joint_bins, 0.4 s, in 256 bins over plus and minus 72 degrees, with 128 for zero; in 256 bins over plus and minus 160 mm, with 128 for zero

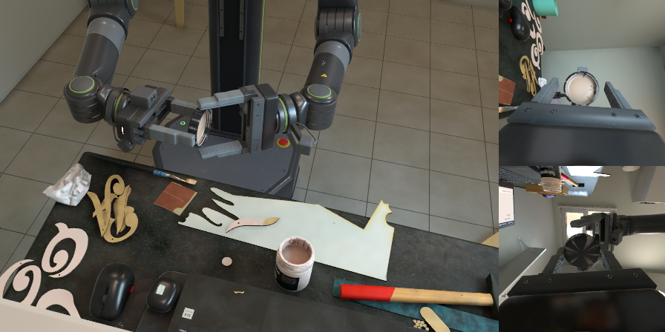R joints 37 -9 52 88 -71 -101, 601 116 196, 9 100 2, -99 9 -13, 66. L joints 14 13 83 -78 53 -2, 603 133 197, 58 -82 6, -14 -2 99, 90. Torso joints 746. Camera 1180 330 783, -65 -14 -74, -24 97 3

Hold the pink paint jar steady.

134 133 126 122 117 124 129 123 136 132 132 127 122 208 128
